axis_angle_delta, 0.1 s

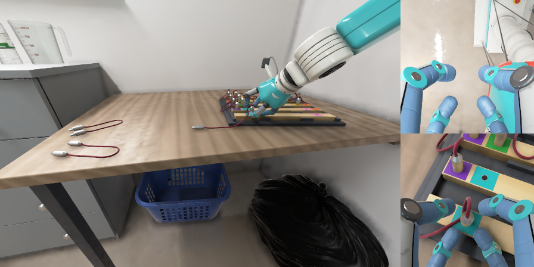R 557 -304 51, 69 9 -72, -41 -77 -49, 29, tips 0 -24 123, 24 0 122, 0 18 121, -19 0 121. L 232 280 310, -17 0 -99, 70 -71 -12, 34, tips 0 24 123, 24 0 123, 0 -24 123, -24 0 123. Base. Head -14 29. Camera 166 -23 204, 85 -22 -48, -25 -97 0

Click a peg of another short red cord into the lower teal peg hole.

right position: 0.3 -0.1 0.8; rotation: -0.03 0.73 -0.68 14.2; gripper: 3.3; thumb: 0.0 0.0 0.1; index: 0.0 0.0 0.1; middle: 0.0 0.4 0.1; ring: -0.4 0.0 0.1
left position: 0.0 0.0 0.0; gripper: 3.5; thumb: 0.0 0.0 0.0; index: 0.0 0.0 0.0; middle: 0.0 0.0 0.0; ring: -0.1 0.0 0.1
base: 0.0 0.0 0.0
